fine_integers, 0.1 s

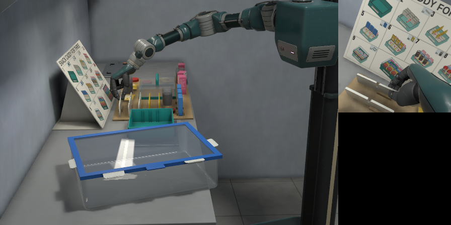R 661 -347 63, 6 25 -97, 96 -26 0, 0, tips 15 39 125, 24 53 126, 7 54 125, -10 40 61, -21 39 55. Base. Camera 976 1500 644, -26 -91 -33, -96 28 -2
66060,-34673,6322,-23547,-17991,-3077,0,1514,3886,12461,2394,5281,12598,666,5372,12520,-978,3996,6096,-2070,3899,5513,0,0,0

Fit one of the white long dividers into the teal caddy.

65750,-33889,10124,-23550,-17986,-3078,0,1719,5978,11663,2138,4224,12210,563,4404,12131,-982,4001,5852,-2060,3897,5357,1,-14,-5
